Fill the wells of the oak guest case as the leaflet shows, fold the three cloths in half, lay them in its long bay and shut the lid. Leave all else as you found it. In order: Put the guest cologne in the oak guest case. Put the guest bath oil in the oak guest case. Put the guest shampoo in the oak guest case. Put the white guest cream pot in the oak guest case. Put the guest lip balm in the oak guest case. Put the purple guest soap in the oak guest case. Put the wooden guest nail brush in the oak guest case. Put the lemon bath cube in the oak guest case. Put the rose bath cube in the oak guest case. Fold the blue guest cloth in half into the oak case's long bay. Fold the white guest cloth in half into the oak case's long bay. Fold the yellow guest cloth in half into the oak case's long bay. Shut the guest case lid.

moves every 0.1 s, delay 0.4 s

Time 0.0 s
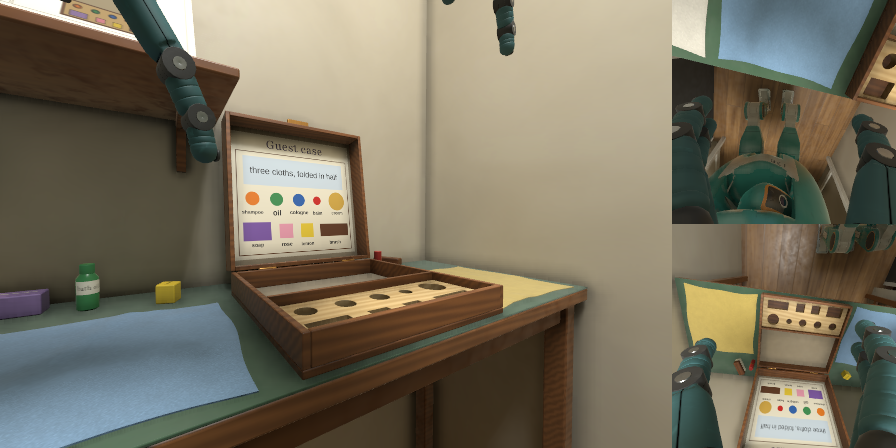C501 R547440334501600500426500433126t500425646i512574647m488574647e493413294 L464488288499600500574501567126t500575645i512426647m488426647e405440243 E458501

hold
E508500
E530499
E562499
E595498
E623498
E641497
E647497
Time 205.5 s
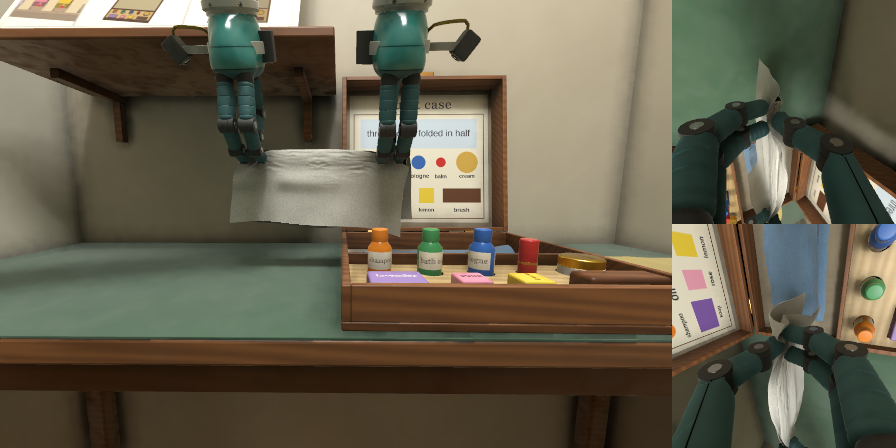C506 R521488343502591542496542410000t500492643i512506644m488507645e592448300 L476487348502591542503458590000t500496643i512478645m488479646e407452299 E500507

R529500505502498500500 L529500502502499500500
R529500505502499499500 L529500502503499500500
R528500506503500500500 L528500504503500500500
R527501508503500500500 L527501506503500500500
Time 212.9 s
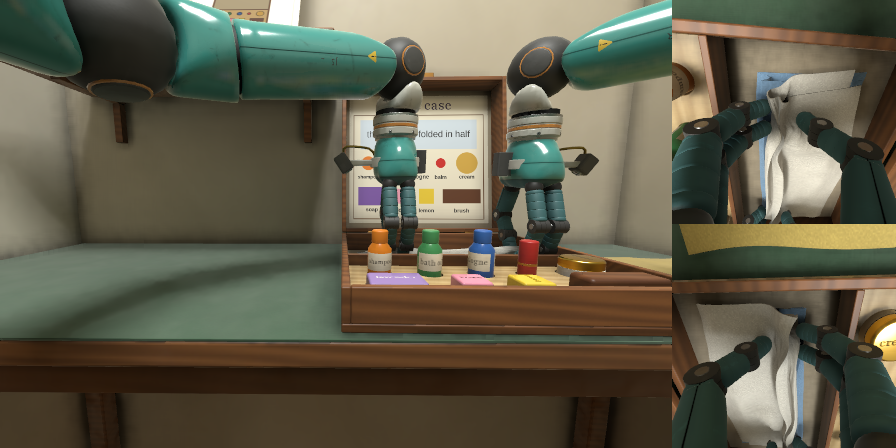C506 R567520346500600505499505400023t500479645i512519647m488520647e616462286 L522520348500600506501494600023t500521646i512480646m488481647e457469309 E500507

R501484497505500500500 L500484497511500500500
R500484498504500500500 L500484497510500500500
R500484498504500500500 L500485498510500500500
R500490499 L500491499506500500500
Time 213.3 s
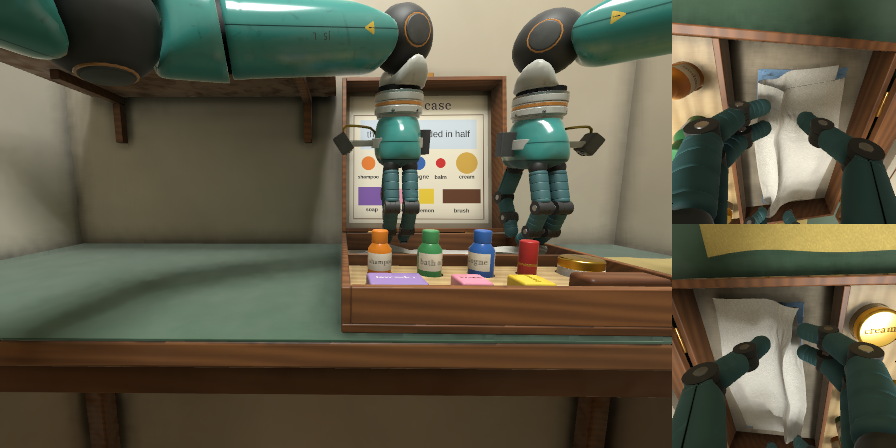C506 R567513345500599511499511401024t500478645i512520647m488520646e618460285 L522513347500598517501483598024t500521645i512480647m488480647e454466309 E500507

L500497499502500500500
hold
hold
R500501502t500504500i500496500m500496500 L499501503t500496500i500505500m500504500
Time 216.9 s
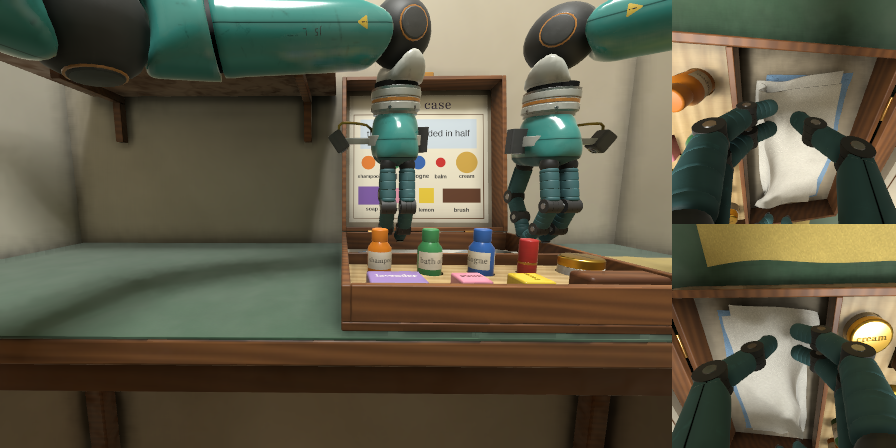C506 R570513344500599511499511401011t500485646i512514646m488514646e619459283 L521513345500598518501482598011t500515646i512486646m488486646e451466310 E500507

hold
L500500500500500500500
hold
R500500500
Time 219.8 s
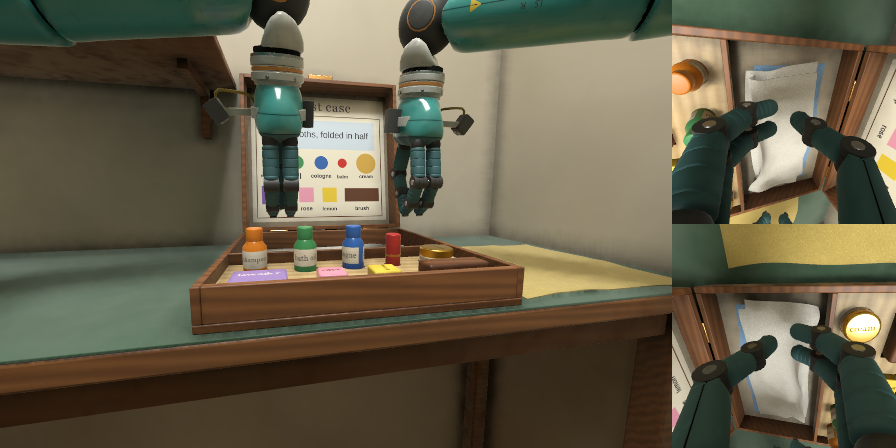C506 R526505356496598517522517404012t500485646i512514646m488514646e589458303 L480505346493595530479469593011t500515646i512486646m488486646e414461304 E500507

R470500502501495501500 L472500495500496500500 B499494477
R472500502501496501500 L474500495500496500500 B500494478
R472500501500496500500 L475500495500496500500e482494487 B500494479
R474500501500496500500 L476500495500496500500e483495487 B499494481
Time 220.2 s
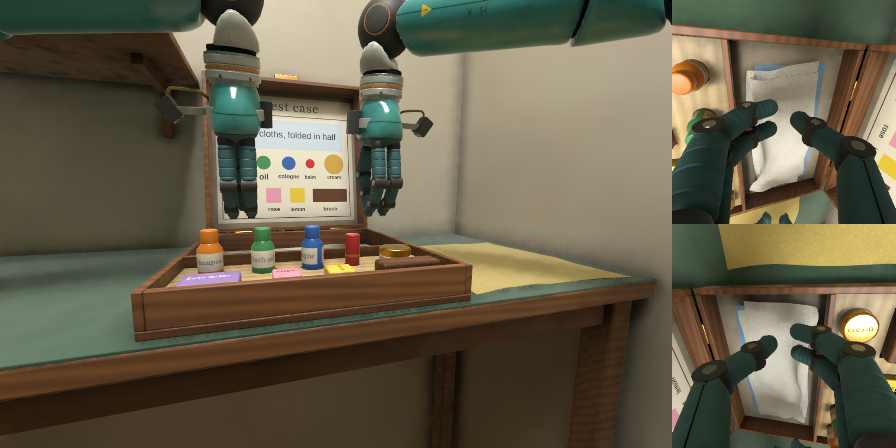C506 R514506357495599516527517405012t500485646i512514646m488514646e579457307 L468506344492595529473469591011t500515646i512486646m488486646e404461300 E500507

R476500500500497500500 L478500494500496501500e484498487 B499495482
R477499499500497500500 L479500494500497500500 B499495483
R479500499500497500500 L481501495500497500500 B499496484
R482500500501497500500 L483500496500497500500 B500496486
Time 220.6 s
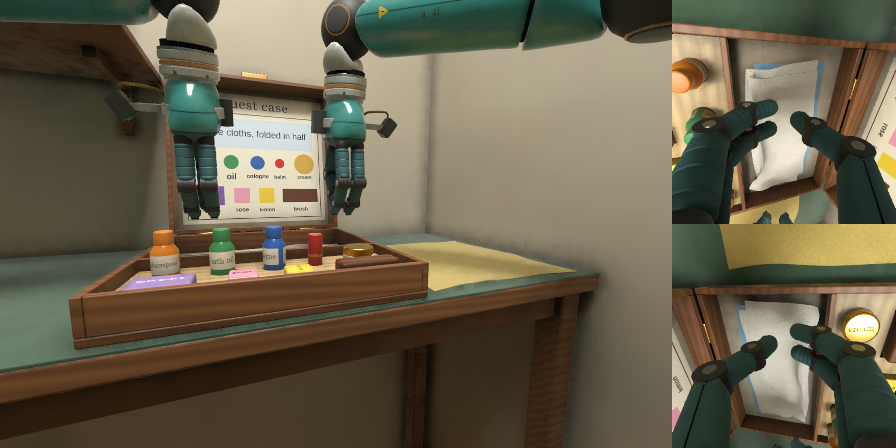C506 R501506358494598516534517407012t500485646i512514646m488514646e567457309 L457506342490595529468469589011t500515646i512486646m488486646e395460294 E500507

R483500499501497500500 L485500495500497500500 B500496487
R486500499500498500500 L487500496 B500497489
R489500500500499500500 L490500497500499500500 B500498491
R490500500500499500500 L491500497500498500500 B500498493
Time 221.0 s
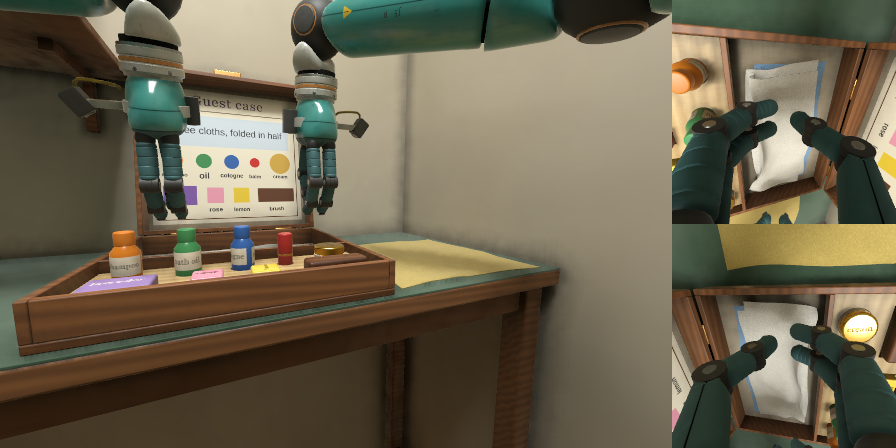C506 R490505358493598516539517409012t500485646i512514646m488514646e557457309 L446506340488595529462469587011t500515646i512486646m488486646e388459287 E500507

R492500500500499500500 L493500498 B499498494
R495500499500499500500 L496499499
B500499498
hold
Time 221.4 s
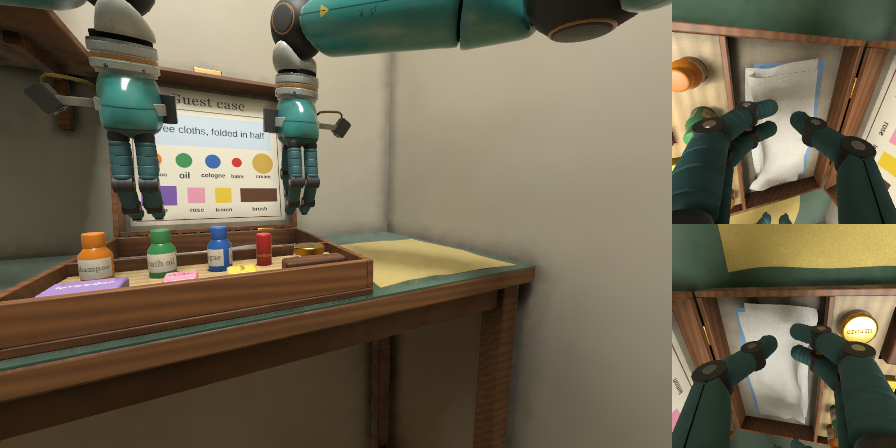C506 R485505357492598516541518410012t500485646i512514646m488514646e552457309 L441505338487595528460469586011t500515646i512486646m488486646e385459284 E500507

hold
hold
hold
R506500502t500494500i500506500m500506500 L506500502t500506500i500494500m500494500
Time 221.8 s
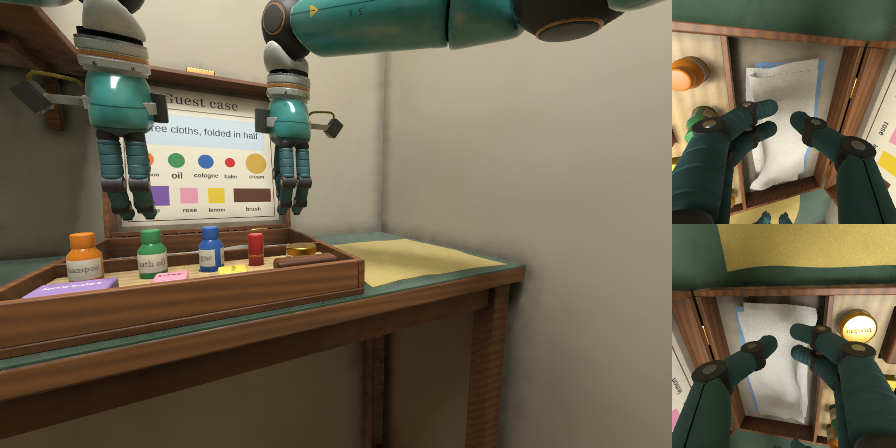C506 R483505357492598516542518411012t500485646i512514646m488514646e550457308 L440505337487595528459469586011t500515646i512486646m488486646e383459283 E500507

R512500505500500499500t500486500i500514500m500514500 L514500505499500499500t500515500i500486500m500486500
R518500508499500498500t500478500i500522500m500522500 L521500508498500499500t500522500i500478500m500478500
R521501508499500498500 L525500510497500499500t500518500
R524501509499500498500 L529500511497500499500
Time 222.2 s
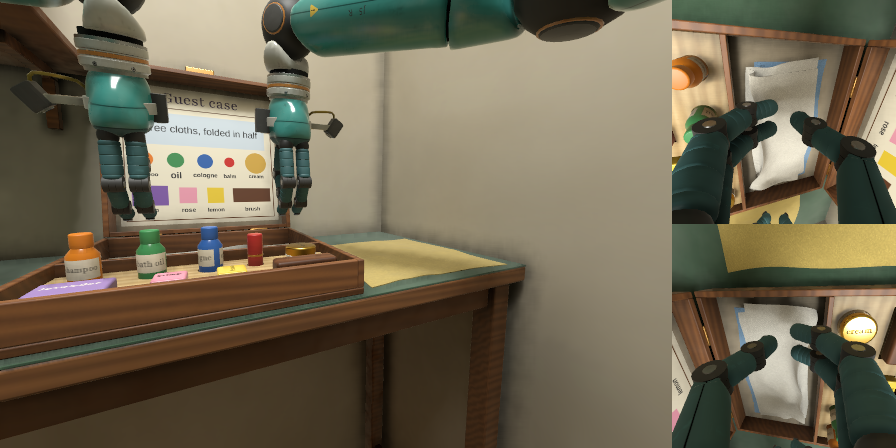C506 R483505357492598516542518411012t500485646i512514646m488514646e550457308 L440505337487595528459469586011t500515646i512486646m488486646e383459283 E500507

R527501511499500497500i500505500 L533500512497500499500m500495500
R529501512499500497500 L534500513497500499500
R529501511499500497500 L533501513497500498500
R529501511499500497500 L533500512497500498500
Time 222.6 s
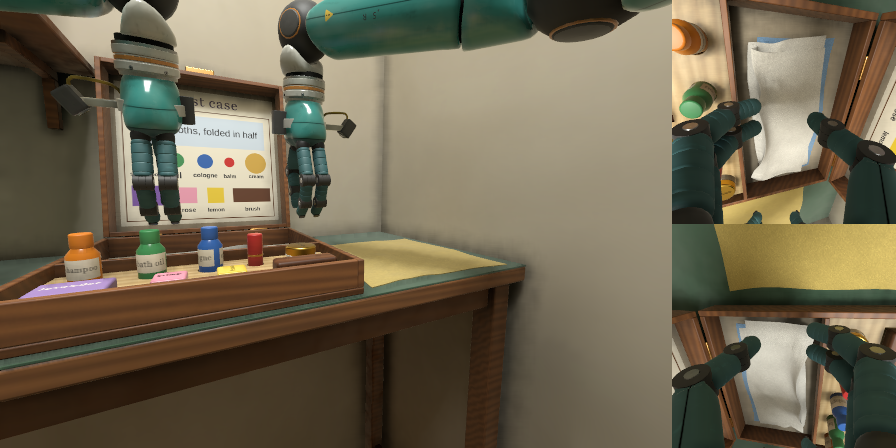C506 R491506360495599515542516411052t500464646i512534647m488534647e555457309 L449505341488596525459473587052t500536646i512466647m488466646e393461292 E500507

R529501511499500497500 L533500512497500498500
R530502511499500497500 L534501512497500498500
R530502511499500497500 L534501513497500498500
R530503511499500497500 L533502513497500498500
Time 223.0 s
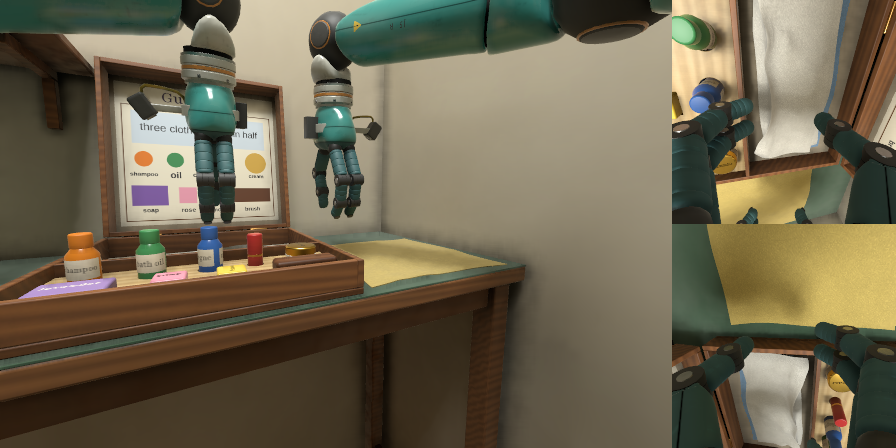C506 R502506365498599514543513411057t500462646i512537647m488537646e560457309 L462506346490597521458477588057t500538646i512463646m488463646e403462299 E500507

R529503511499500496500 L534502512497500497500
R529505510498501496500 L533504512497500497500
R528507510498501496500 L532506512497500497500
R527510510498500496500 L532508512497500497500
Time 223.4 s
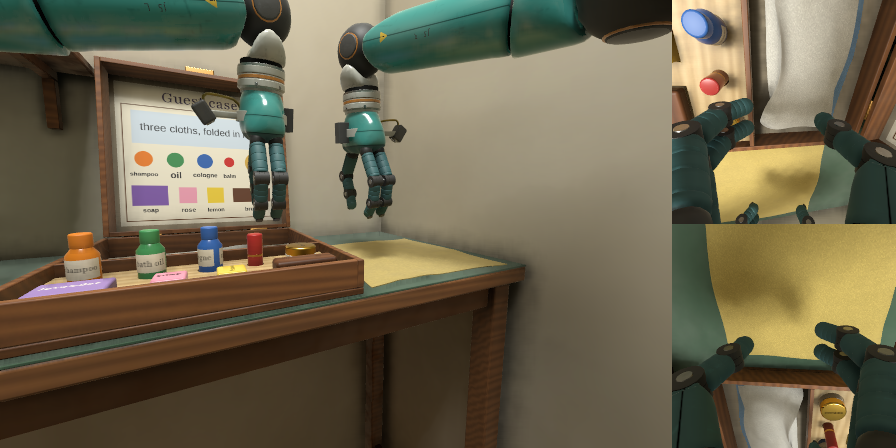C506 R515507369502599512544510411057t500462646i512537647m488537646e565457309 L477506351492598516457483589057t500538646i512463646m488463646e417462306 E500507

R526511509498500496500 L532510512497500496500
R523512508498501496500 L529514511496500496500
R520514507498501496500 L524517509496500497500
R515515506498500497500 L518519506497501497500
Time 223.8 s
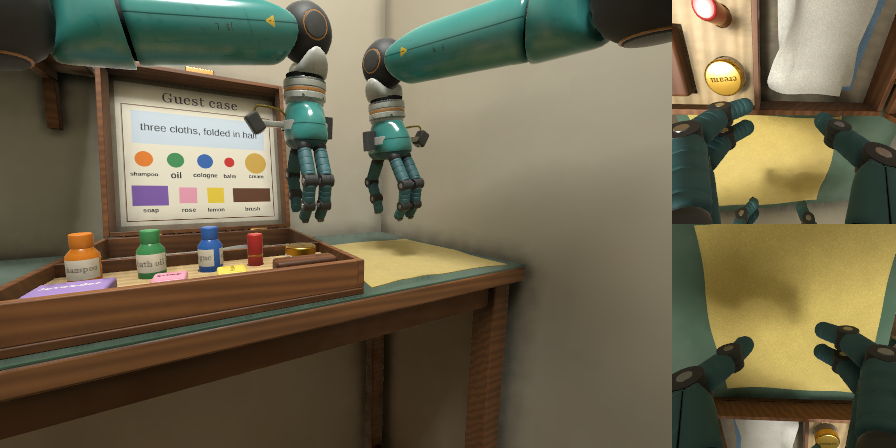C506 R528509374508599509544505410057t500462646i512537647m488537646e568458309 L491508356496599510457489589057t500538646i512463646m488463646e432463309 E500507

R512515504498500498500 L512520504497501498500
R509514503498500499500 L508518503497500498500
R507512503498500499500 L506515502
R504507501 L503508501
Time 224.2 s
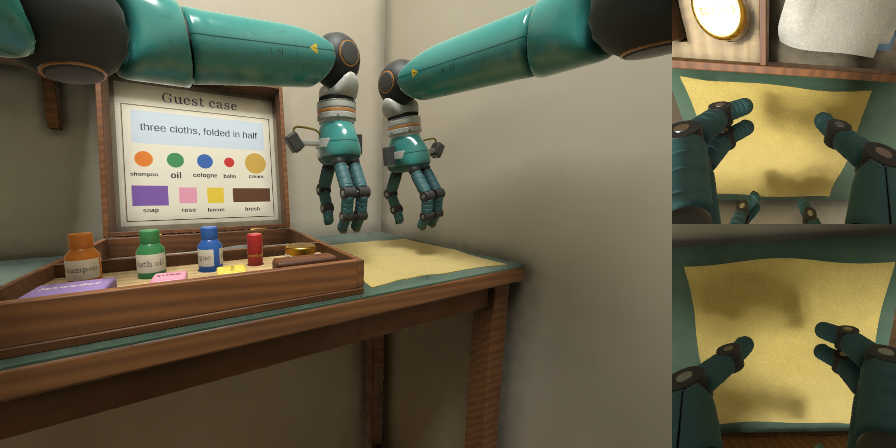C506 R539515377514599506543499410057t500462646i512537647m488537646e567461309 L504513361501600504456497590057t500538646i512463646m488463646e447466310 E500507

L500502501500500500500
R500499500
hold
hold
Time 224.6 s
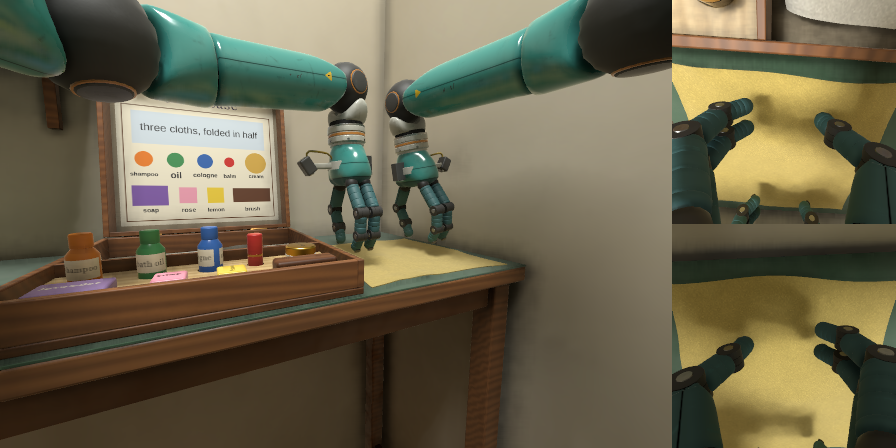C506 R543521379516599503543496410057t500462646i512537647m488537646e565464309 L508521362504600500457502590057t500538646i512463646m488463646e453470310 E500507

R500501500 L500501500
R501503500501502500500 L499504501500501500500
R503507501501503499500 L499507503500502500500
R504508501501502498500 L498509503500502500500
R504508501501502498500 L498509503500502500500
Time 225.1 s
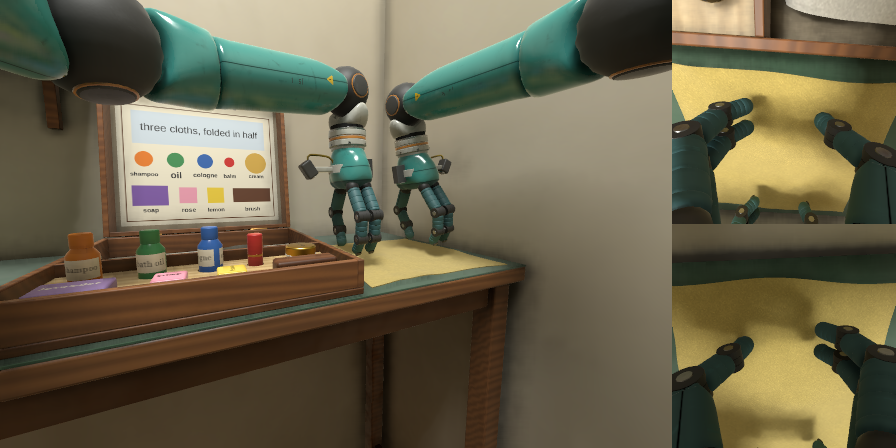C506 R543521379516599503543495410057t500462646i512537647m488537646e566465310 L508522362504600500457502590057t500538646i512463646m488463646e453470310 E500507

R503506501 L499507502
R501505500 L500505501
R500504500 L500504500
R500503500
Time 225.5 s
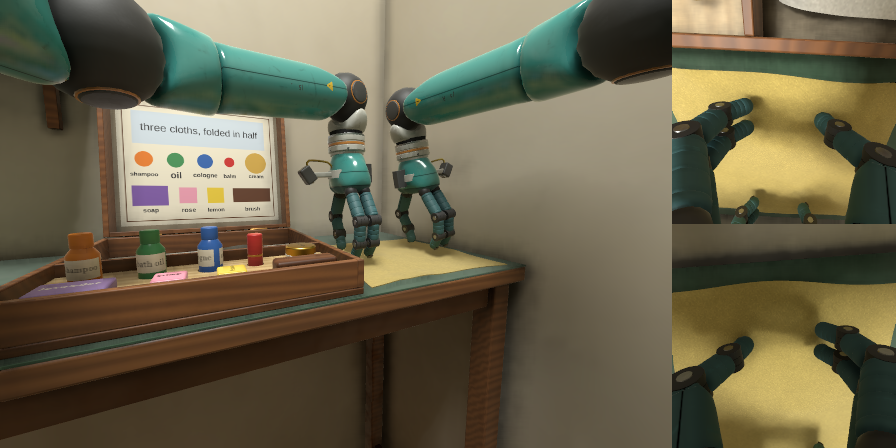C506 R544523379518598503540496409057t500462646i512537647m488537646e566466310 L508524363504600500459502591057t500538646i512463646m488463646e453471310 E500507

R501503501
R501504501 L500504500
Lt500501500
Rt500499500
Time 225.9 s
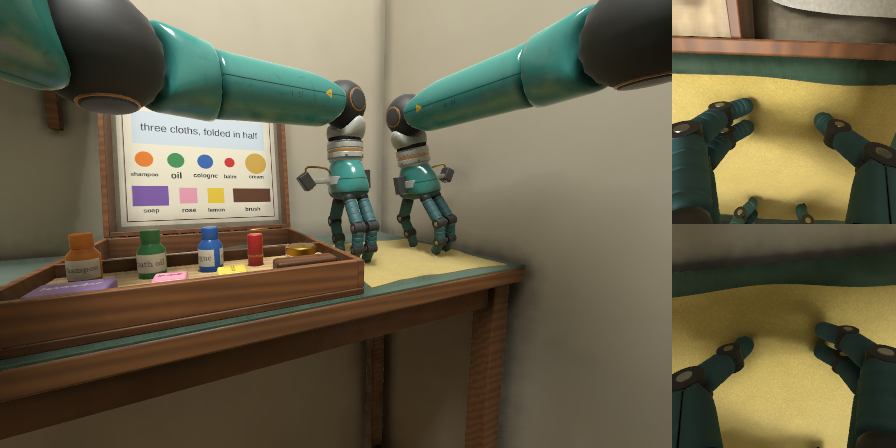C506 R545526379519598504539496408057t500462646i512537647m488537646e566467310 L508526364504600500460501592057t500538645i512463646m488463646e454472310 E500507

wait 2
Rt500508500i500492500m500492500 Lt500492500i500508500m500508500
Rt500512500i500488500m500488500 Lt500488500i500512500m500512500
Ri500488500 Lm500512500
R500503500t500512500i500488500m500488500 L501504499t500501500i500512500m500512500
Rt500512500i500488500m500492500 Li500512500m500512500
Rt500504500i500499500m500498500 L501504499i500512500m500506500
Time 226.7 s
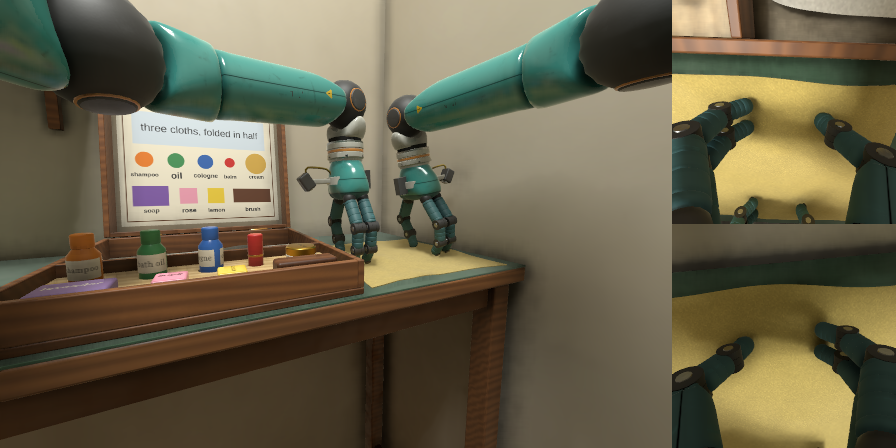C506 R545526379518598504539497408056t500463645i512536647m488537646e567467310 L508526364504600501460501592056t500538645i512464646m488464646e454472310 E500507

Rt500504499i500497499m500493499 L500503501i500501500m500505500
Rt500507497i500494498m500489498 Lt500496499i500502499m500501499
Rt500508497i500492498 Lt500492499i500505498m500503499
Lt500490499i500508498m500505498
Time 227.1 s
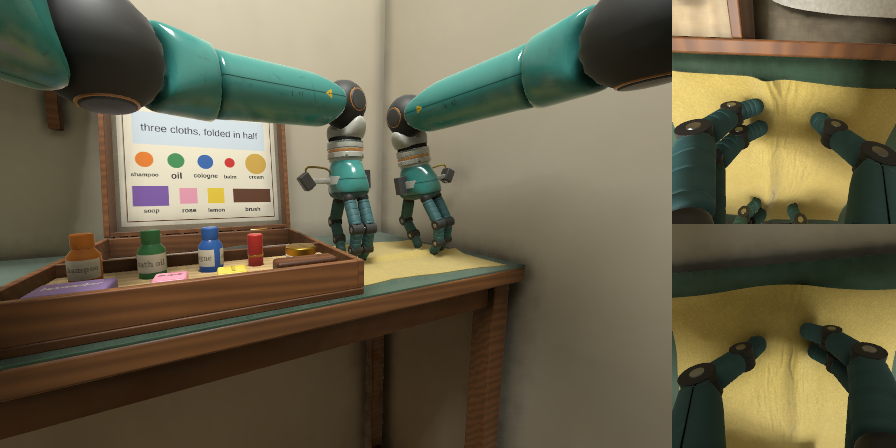C506 R545526379519598503539496408029t500478646i512519647m488530647e566467310 L508526363504600500460501592041t500536646i512475647m488481647e454472310 E500507

Rm500491498 L500504501
R500501501500500500500t500502500i500498500m500492499 L500501501t500492499i500506499m500504499
Lt500492498i500505499m500503499
Ri500498500m500494500 Lt500493499m500504500
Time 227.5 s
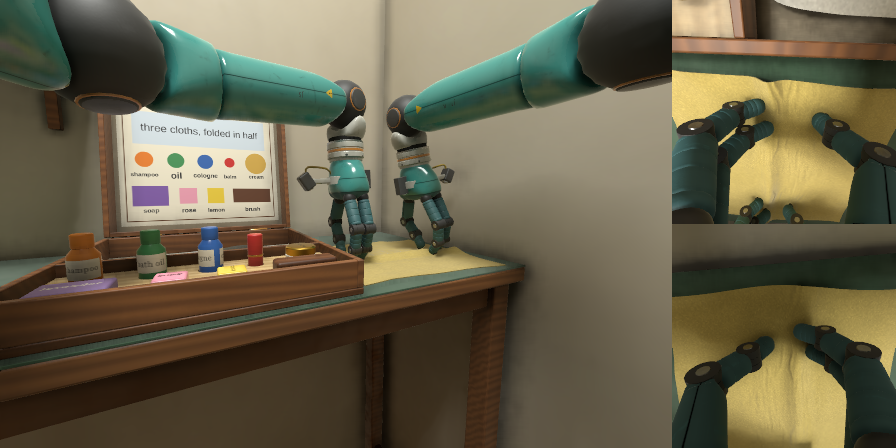C506 R545526379519598503539495408020t500484643i512515645m488527646e566467310 L508526363504600500460502592038t500534645i512475647m488483646e454472310 E500507

Rt500502500 L500500500i500504500m500504500
Rt500502500i500498500m500495500 Lt500497500i500504500
Rt500502500i500498500 Lt500497500i500505500m500504500
Rt500502500i500497500m500496500 Lt500497499
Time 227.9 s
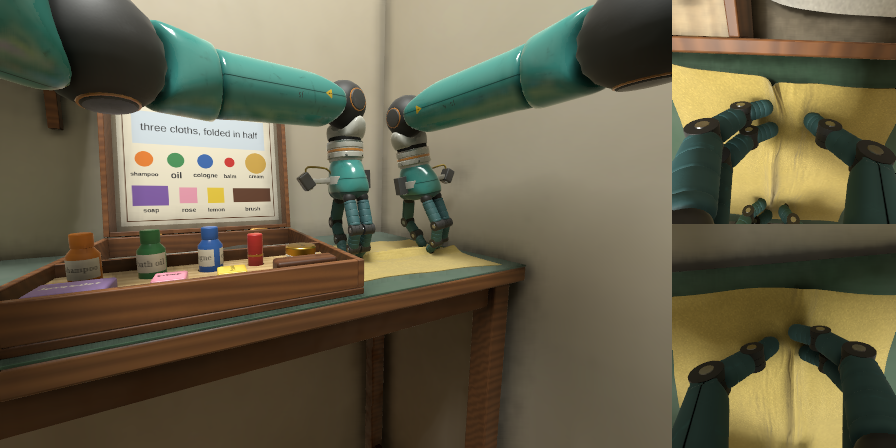C506 R545526379519598503539495408012t500487643i512512645m488521645e566467310 L508526364504600500460501592022t500525644i512483645m488488645e454472310 E500507

Ri500498500m500498500 Lt500496499i500504499m500504499
Rt500499501i500501500m500500501 Li500504499m500504499
Ri500501501 Lt500497500
Li500503500
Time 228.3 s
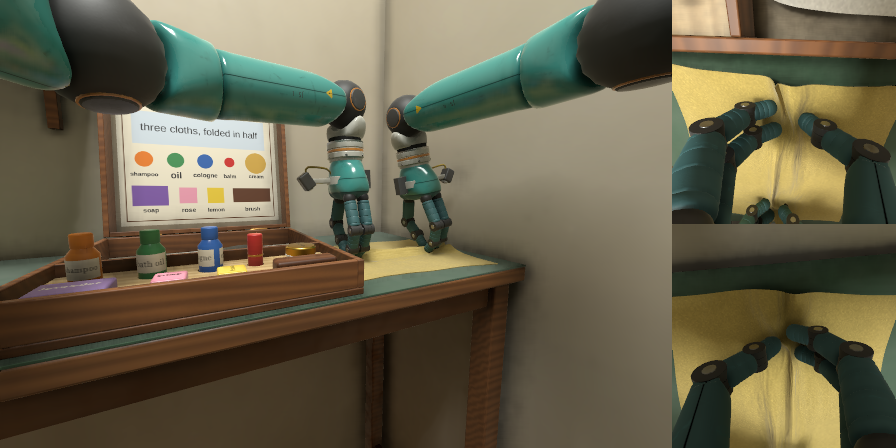C506 R545526379519598503539495408007t500489643i512510645m488517645e566467310 L508526364504600500460502592016t500522644i512486645m488491645e454472310 E500507

Rt500499501 Lt500498500i500503500m500502500
R500501500 Lt500498500m500502500
Rt500499501i500501500 Lt500498500i500503500m500503500
hold
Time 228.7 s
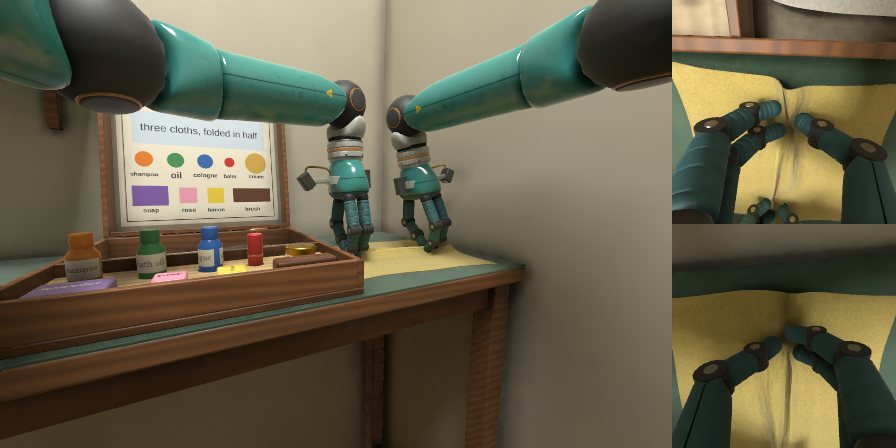C506 R545526379519598503539495408007t500489644i512509646m488516646e566467310 L508526364504600500460502592007t500518643i512491645m488496644e454472310 E500507

hold
R500499500t500496501i500504501m500504501 L500498500t500503501i500497501m500496501
R500496500t500487501i500514501m500511501 L500496500t500511502i500485502m500482503
R500496501t500479501i500522501m500517501 L499496501t500517502i500476501m500472502
Rt500481500i500520500m500515500 L499498503t500516502i500477501m500473501
L498500504i500485500
R500500501 L499500503t500505500
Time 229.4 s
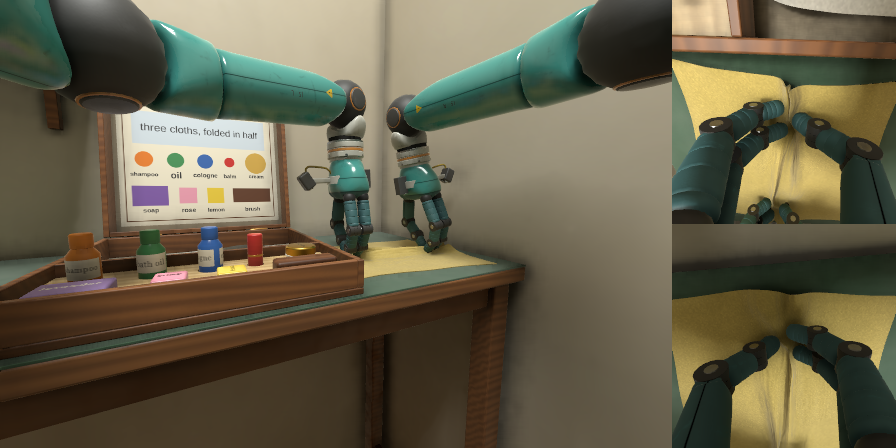C506 R545525379519598503539495408012t500486645i512512646m488517646e566466310 L508525364504600500460502592007t500517644i512491646m488495645e454471309 E500507

L499500502
hold
hold
hold
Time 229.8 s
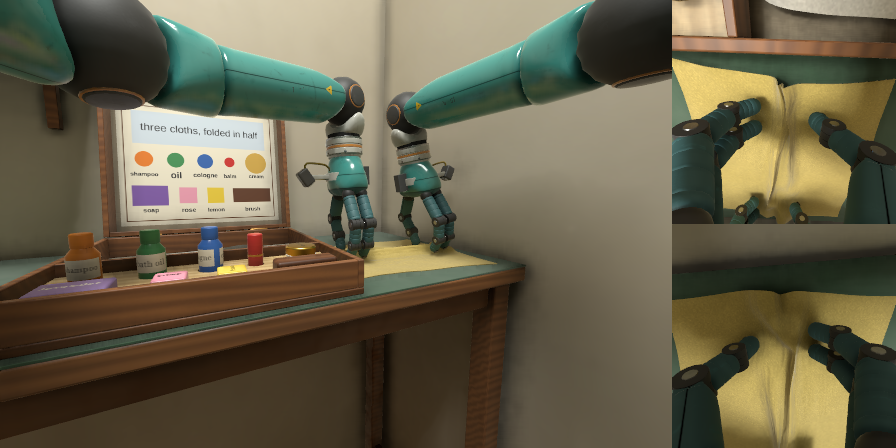C506 R545525379519598503539495408050t500466646i512533647m488533647e566466310 L507524365504600500460502592049t500534646i512468647m488468647e455471309 E500507

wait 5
Lt500495500i500505500m500505500
R501502500 L501500500
R501503500 L501500499t500499500i500501500m500501500
R501504500 L501501499t500493499i500506499m500506499
R500504500 L500502500t500498499i500502499m500502499
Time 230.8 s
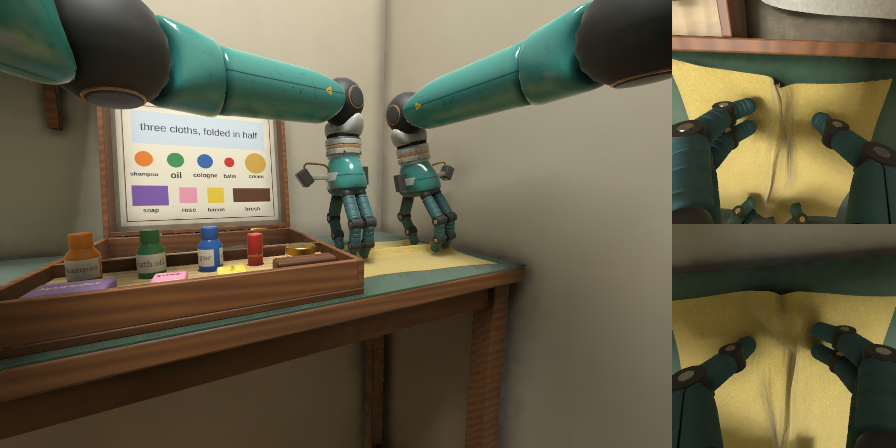C506 R545525379519598503539495408052t500465646i512534646m488534647e566466310 L507524365504600500460502592052t500535646i512466647m488466647e455471309 E500507

R500504500 L500503500t500493499i500506499m500506499
R501504500 L500504500t500501500i500499500m500499500
L500504501t500502501
L500503501
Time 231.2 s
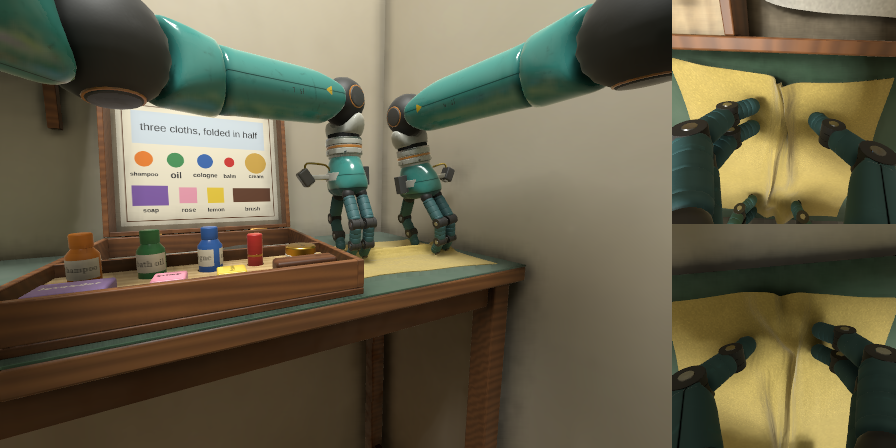C506 R546526379519598503539495408052t500465645i512534646m488534647e566467310 L507524365504600500460502592045t500531645i512470647m488469647e455471309 E500507

hold
hold
Rt500502500i500498500m500498500 L500502501t500499500i500502500m500502500
Rt500511500i500489500m500489500 L500503501t500490500i500510500m500510500
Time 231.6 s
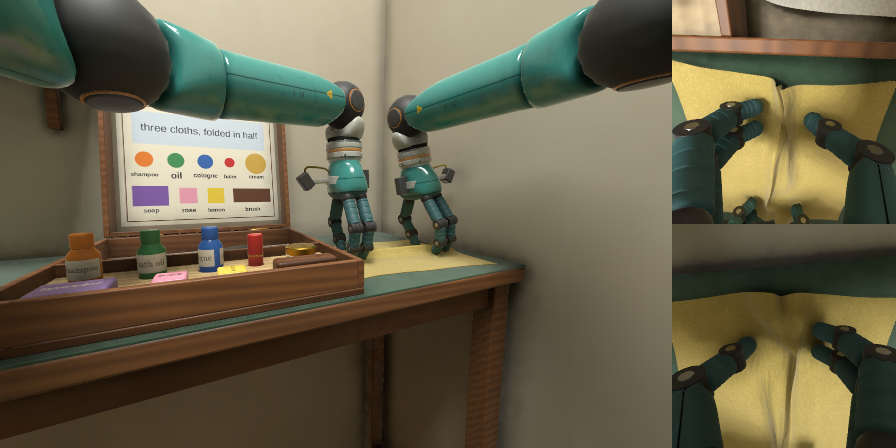C506 R546526379519598504539496408052t500465645i512534646m488534646e566467310 L507526365504600500460502592039t500528645i512473646m488472646e455472309 E500507

R501504500500500500500t500512500i500488500m500488500 Li500511500m500511500
Rt500512500i500488500m500488500 L501504500t500497500i500501500m500501500
R500504501t500508500m500499500 Lt500489497i500506498m500506498
Rt500506499i500495499m500492499 Lt500482493i500511496m500511496
Rt500513496i500490497m500485497 Lt500478492i500515496m500515496
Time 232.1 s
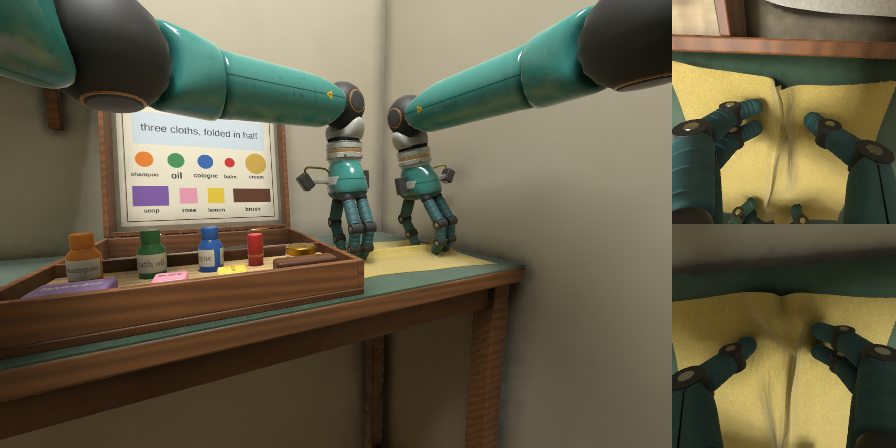C506 R546526380518598504539496408049t500466645i512531647m488534647e566467310 L507526365504600500460501592036t500527645i512474646m488473646e455472310 E500507

Rt500518492i500486495m500479495 L501503499
Rm500479495 Lt500492498i500509498m500507498
Rt500510496i500491497m500484496 L499503501t500496500i500506499m500504499
Ri500494499m500490498 Lt500499501i500504500m500502500
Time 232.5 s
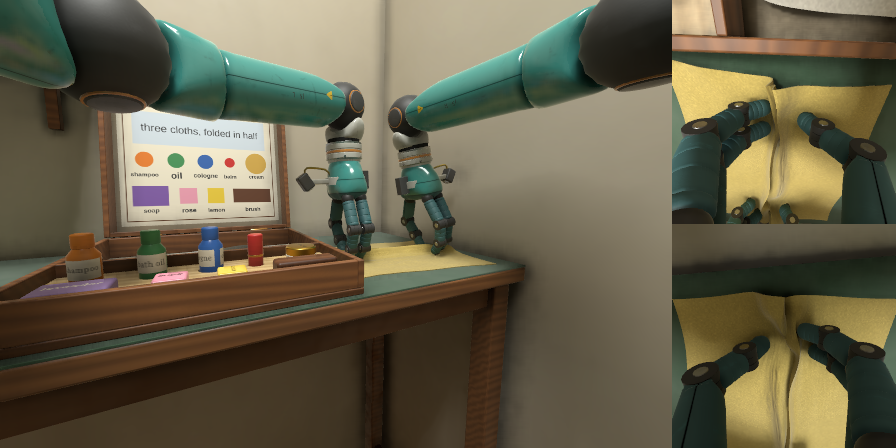C506 R546526379518598503539496408030t500479645i512520646m488531647e566467310 L507526365504600501460501591018t500517644i512482645m488482645e455472309 E500507

Rt500503501 Lt500501502i500502501m500500501
R500503501t500500502i500498501m500497501 L500504501t500503502i500500501m500499501
Rt500499502m500498501 Lt500503502i500499502m500498502
Rt500497502i500499500m500499501 Lt500504502
